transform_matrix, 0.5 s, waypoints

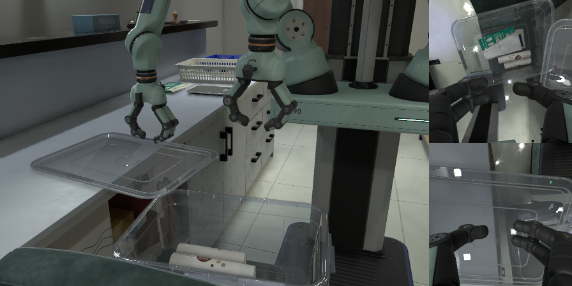R 323 -587 813, 0 0 -100, 12 99 0, 43, tips 0 -33 158, 15 32 160, -15 32 160. L 428 -230 920, -1 -3 -100, -7 -100 3, 43, tips 0 34 159, 15 -31 160, -15 -31 160. Camera 1262 -17 1188, -88 -34 -34, -36 93 -2
right matrix: -0.993 0.117 0.001 0.323 0.117 0.993 0.000 -0.587 -0.001 0.000 -1.000 0.813; gripper: 0.043; thumb: 0.000 -0.033 0.158; index: 0.015 0.032 0.160; middle: -0.015 0.032 0.160
left matrix: 0.998 -0.067 -0.009 0.428 -0.067 -0.997 -0.030 -0.230 -0.007 0.031 -1.000 0.920; gripper: 0.043; thumb: 0.000 0.034 0.159; index: 0.015 -0.031 0.160; middle: -0.015 -0.031 0.160

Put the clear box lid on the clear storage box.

right matrix: -0.992 0.126 0.003 0.339 0.126 0.991 0.050 -0.777 0.003 0.050 -0.999 0.809; thumb: 0.000 -0.034 0.158
left matrix: 0.993 -0.116 -0.008 0.414 -0.116 -0.992 -0.057 -0.357 -0.001 0.058 -0.998 0.839; thumb: 0.000 0.034 0.158; index: 0.015 -0.032 0.160; middle: -0.015 -0.032 0.160
